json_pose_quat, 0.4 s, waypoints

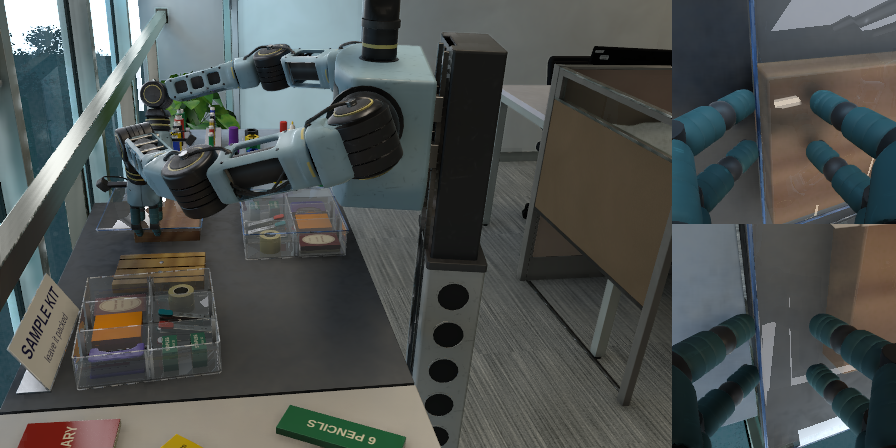R 565 -338 845, -6 34 -94, -18 92 34, 31, tips 19 -24 131, 19 23 131, -19 23 131, -19 -24 131. L 525 -124 845, 7 -33 -94, 18 -92 34, 31, tips 19 23 131, 19 -24 131, -19 -24 131, -19 23 131. Base. Camera 84 1127 1451, 3 -91 -42, -100 -5 4
{"right": {"position": [0.565, -0.338, 0.845], "rotation": [0.016, 0.094, -0.980, -0.173], "gripper": 0.031, "thumb": [0.019, -0.024, 0.131], "index": [0.019, 0.023, 0.131], "middle": [-0.019, 0.023, 0.131], "ring": [-0.019, -0.024, 0.131]}, "left": {"position": [0.525, -0.124, 0.845], "rotation": [0.170, 0.981, 0.094, 0.018], "gripper": 0.031, "thumb": [0.019, 0.023, 0.131], "index": [0.019, -0.024, 0.131], "middle": [-0.019, -0.024, 0.131], "ring": [-0.019, 0.023, 0.131]}, "base": [0.000, 0.000, 0.000]}

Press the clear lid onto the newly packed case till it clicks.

{"right": {"position": [0.565, -0.337, 0.876], "rotation": [0.016, 0.094, -0.980, -0.175], "gripper": 0.029, "thumb": [0.019, -0.021, 0.131], "ring": [-0.019, -0.021, 0.130]}, "left": {"position": [0.525, -0.124, 0.876], "rotation": [0.172, 0.980, 0.093, 0.018], "gripper": 0.028, "index": [0.019, -0.021, 0.130], "middle": [-0.019, -0.020, 0.131]}}
